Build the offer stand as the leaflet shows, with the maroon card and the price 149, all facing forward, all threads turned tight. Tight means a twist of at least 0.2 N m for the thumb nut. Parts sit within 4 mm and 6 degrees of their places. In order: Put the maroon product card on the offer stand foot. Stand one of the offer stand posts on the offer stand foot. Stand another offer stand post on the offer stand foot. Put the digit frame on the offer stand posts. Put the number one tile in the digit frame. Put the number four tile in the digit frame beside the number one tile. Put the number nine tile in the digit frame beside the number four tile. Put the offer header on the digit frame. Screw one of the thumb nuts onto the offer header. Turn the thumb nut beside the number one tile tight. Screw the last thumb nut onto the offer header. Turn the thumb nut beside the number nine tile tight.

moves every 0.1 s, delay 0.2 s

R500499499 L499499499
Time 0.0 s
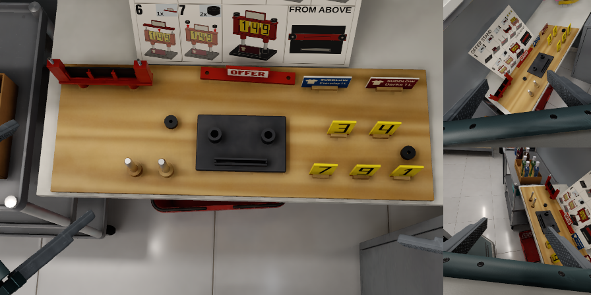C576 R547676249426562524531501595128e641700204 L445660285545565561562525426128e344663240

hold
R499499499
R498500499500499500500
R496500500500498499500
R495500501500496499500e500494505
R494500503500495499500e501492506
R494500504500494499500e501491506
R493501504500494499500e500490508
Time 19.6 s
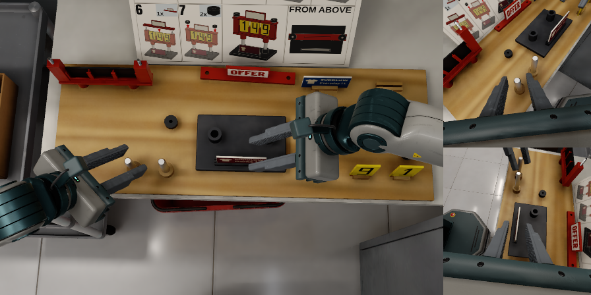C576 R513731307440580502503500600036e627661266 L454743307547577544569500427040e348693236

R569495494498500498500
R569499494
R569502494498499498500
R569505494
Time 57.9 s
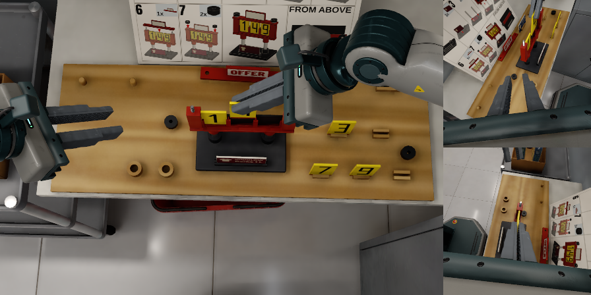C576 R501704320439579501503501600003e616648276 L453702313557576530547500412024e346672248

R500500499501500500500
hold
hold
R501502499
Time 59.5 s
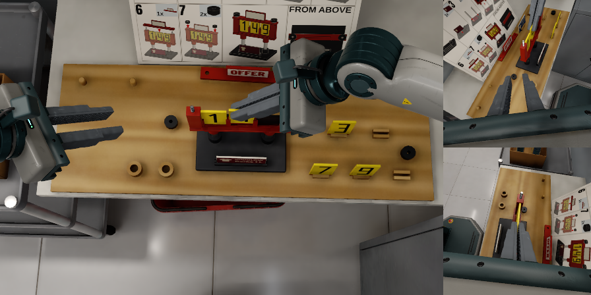C576 R501715320439579502504501600003e616654277 L453702313557576530547500412024e346672248

hold
hold
hold
hold
R500500499500500500519
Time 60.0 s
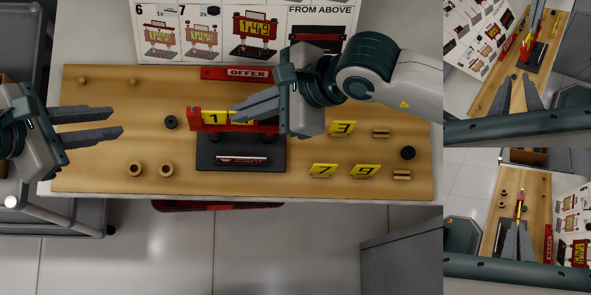C576 R501716320439579502504500600003e616656276 L453702313557576530547500412024e346672248

hold
R500499499
hold
hold
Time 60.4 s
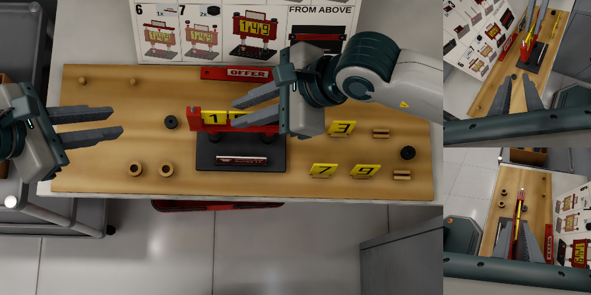C576 R501717320439579502504500600022e615656276 L453702313557576530547500412024e346672248

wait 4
R501499498
R502499498
hold
hold
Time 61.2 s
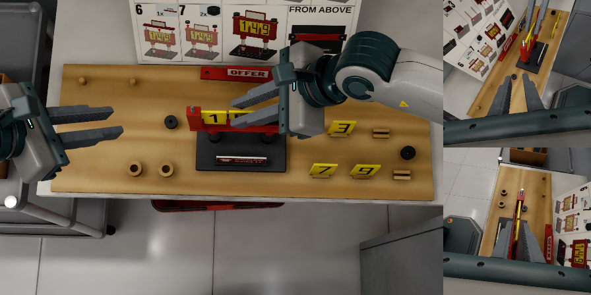C576 R501716320439579502504500600022e616656276 L453702313557576530547500412024e346672248

hold
R501486499500500500514
R502474498e500486501
R506468493500500499500e505480498
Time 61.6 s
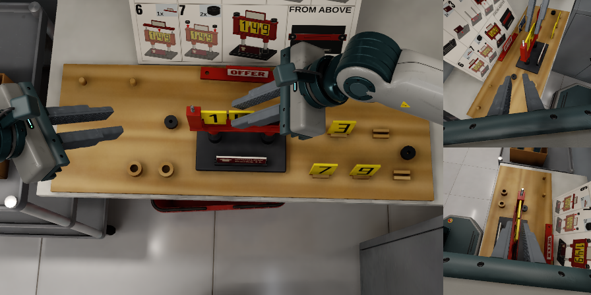C576 R501716320439579502504501600034e616655276 L453702313557576530547500412024e346672248

R513473486499500498500e510481494
R526483476499499497500e521485485
R538492467499499496500
R549504462498499496500
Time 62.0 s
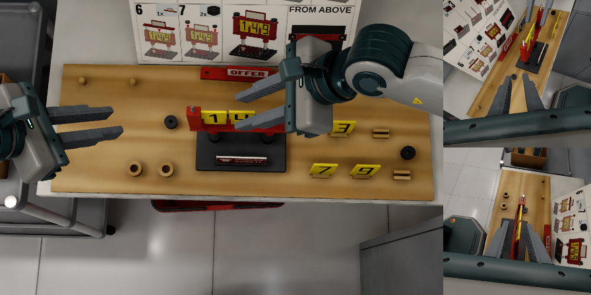C576 R503708318440580502504501600036e617650275 L453702313557576530547500412024e346672248

R556513462498500496500
R560522466498500496500
R561529472498500496500
R561535480498499496500
